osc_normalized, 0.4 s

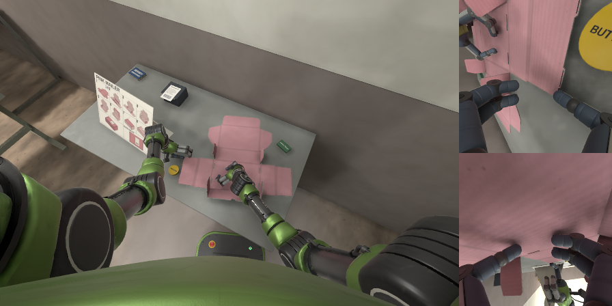R 473 78 8, 24 57 -78, -88 47 7, 41, tips 0 -28 128, 12 29 127, -12 30 130. L 538 271 35, -1 -69 -72, 2 72 -69, 48, tips 0 34 130, 12 -31 130, -12 -31 130. Base. Camera 94 8 971, 46 4 -89, 9 -100 0

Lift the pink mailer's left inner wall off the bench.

[0.000, 0.000, 0.000, 0.000, 0.000, 0.000, 0.29, 0.000, 0.000, 0.000, 0.000, 0.000, 0.000, 0.000, 0.000, 0.000, -0.004, -0.057, 0.232, 0.000, 0.000, 0.000, 0.32, 0.000, -0.013, -0.005, 0.000, 0.000, 0.000, 0.000, 0.000, 0.000, 0.000, 0.000, 0.000]
